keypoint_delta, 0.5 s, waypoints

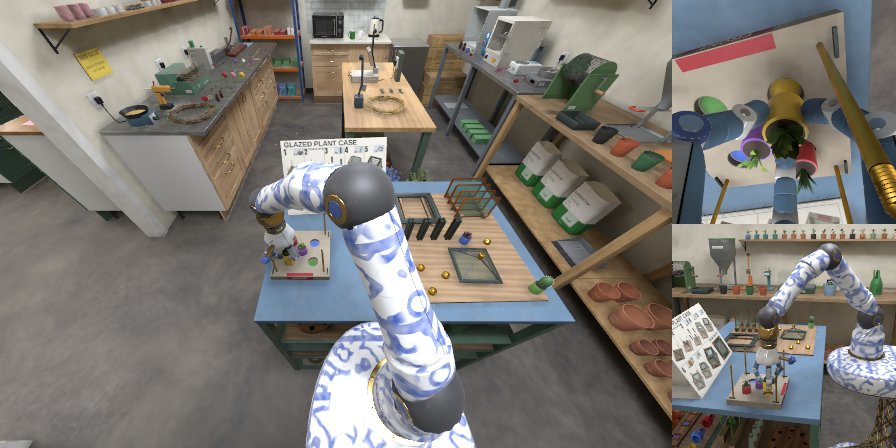R -163 632 423, 5 100 6, -71 0 70, 29, tips 0 -21 146, 20 12 146, -19 13 146. Base. Head 0 49. Camera 1605, 0 75 66, 100 0 0

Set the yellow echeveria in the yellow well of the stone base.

R501514499489499511511499490t500506497i493497497m509495496 B500500500 E499500
